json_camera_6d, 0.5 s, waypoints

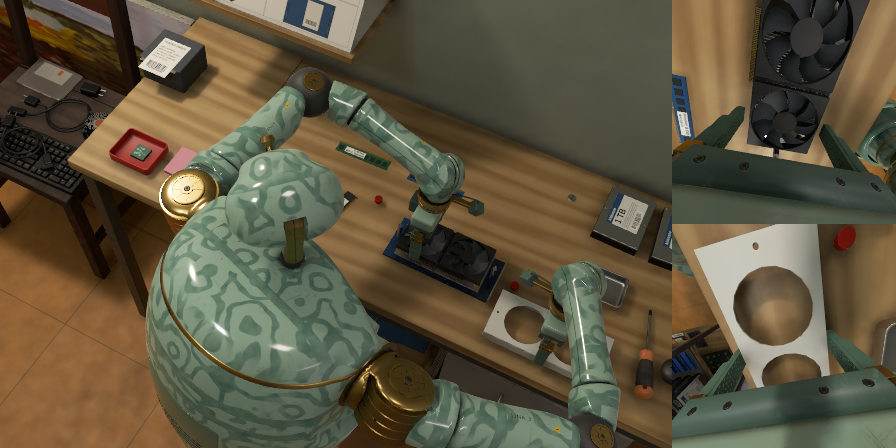R 423 221 1531, -2 55 83, 47 -73 50, 108. L 190 23 1626, -3 56 83, -48 72 -50, 105. Base. Camera 1419, 2 -56 -83
{"right": {"position": [0.423, 0.221, 1.531], "rotation": [-0.884, -0.401, 0.243, 0.468, -0.732, 0.495], "gripper": 0.108}, "left": {"position": [0.190, 0.023, 1.626], "rotation": [0.874, 0.416, -0.250, -0.484, 0.715, -0.504], "gripper": 0.105}, "base": [0.000, 0.000, 0.000]}

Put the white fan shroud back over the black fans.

{"right": {"position": [0.394, 0.172, 1.481], "rotation": [-0.883, -0.400, 0.243, 0.468, -0.732, 0.495], "gripper": 0.102}, "left": {"position": [0.161, -0.029, 1.620], "rotation": [0.985, 0.159, -0.065, -0.168, 0.813, -0.558], "gripper": 0.105}, "base": [0.000, 0.000, 0.000]}
